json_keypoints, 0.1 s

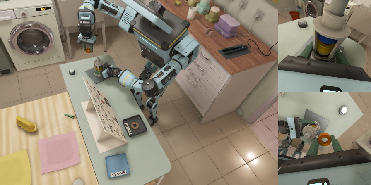R 458 -306 224, 0 0 -100, 55 -83 0, 40. L 419 -238 52, 16 -90 -40, -98 -17 -1, 67. Base. Camera 1105 721 1241, -50 -38 -78, -71 70 11
{"right": {"points": [458.9, -305.2, 344.3, 441.8, -280.5, 224.3, 475.1, -330.7, 224.4]}, "left": {"points": [400.0, -129.6, 100.6, 376.6, -245.2, 51.9, 462.3, -230.1, 52.6]}, "base": [0.0, 0.0, 0.000]}

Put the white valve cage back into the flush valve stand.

{"right": {"points": [436.7, -264.3, 331.6, 418.2, -244.6, 211.6, 454.8, -284.6, 211.6]}, "left": {"points": [398.9, -129.8, 99.0, 378.7, -244.6, 50.0, 457.8, -230.9, 51.0]}, "base": [-0.1, 0.2, 0.000]}
